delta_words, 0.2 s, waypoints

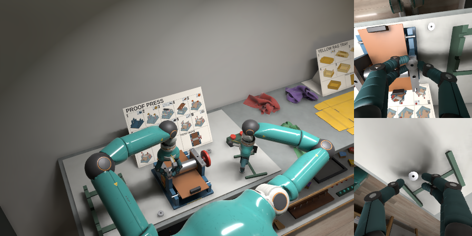R 308 1119 1036, 0 100 1, 31 -1 95, 36, tips 0 -27 145, 12 26 147, -12 26 147. L -37 1015 900, 0 100 -1, -96 0 -30, 15, tips 0 17 144, 12 -15 145, -12 -16 146. Base. Camera 1177, 0 63 78, 100 0 0

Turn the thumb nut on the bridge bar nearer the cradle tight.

R down 6 tipaway 0 open 1t500500500i500500500m500500500 L right 0 close 15t500475487i500518492m500520491 B500500500
